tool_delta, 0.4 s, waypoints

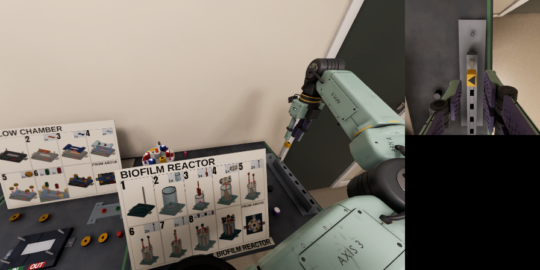R 371 338 456, 0 100 0, 99 0 14, 26. Base. Camera 543, 0 60 80, 100 0 0

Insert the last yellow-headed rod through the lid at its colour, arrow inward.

R501499534499500501500 B500500500
